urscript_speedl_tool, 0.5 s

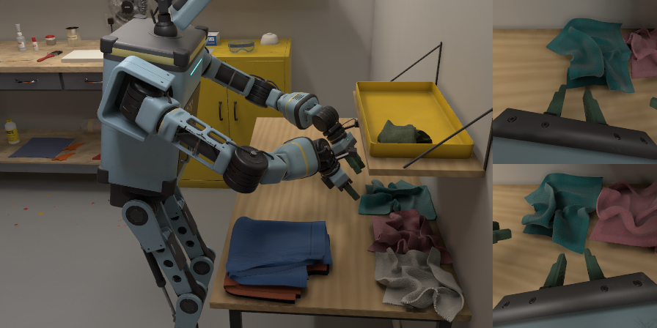R 307 840 1455, 60 79 15, 24 0 -97, 34. L 362 841 1630, 55 79 -28, -44 -1 -90, 33. Base. Camera 1717, -2 45 89, 100 4 0

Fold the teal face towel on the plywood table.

speedl(in_tool([0.005, 0.006, 0.082, -0.12, 0.01, 0.15]), a=5) # right
rq_move(177) # right
speedl(in_tool([-0.010, -0.002, 0.075, 0.12, -0.02, -0.13]), a=5) # left
rq_move(179) # left
set_base([0.000, 0.000, 0.000])
